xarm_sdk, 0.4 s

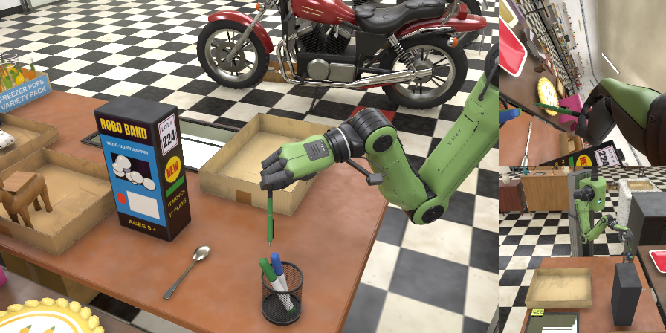R 555 -223 262, 61 -42 -67, 79 42 45, 0, tips 19 35 106, 19 54 108, 7 44 67, -10 42 59. Camera 790 409 737, -26 -80 -54, -95 32 -2
arm.set_servo_cartesian([554.7, -223.1, 262.0, 146.3, 35.8, 96.6])
arm.set_gripper_position(0)
arm.move_thumb(18.6, 34.8, 106.4)
arm.move_index(18.8, 54.0, 108.0)
arm.move_middle(6.7, 43.8, 66.8)
arm.move_ring(-9.7, 41.8, 58.9)

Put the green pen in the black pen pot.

arm.set_servo_cartesian([554.4, -182.9, 251.2, 163.4, 44.4, 117.8])
arm.move_thumb(18.5, 37.0, 105.3)
arm.move_index(19.3, 51.9, 107.1)
arm.move_middle(6.7, 43.8, 67.0)
arm.move_ring(-9.7, 41.2, 58.9)
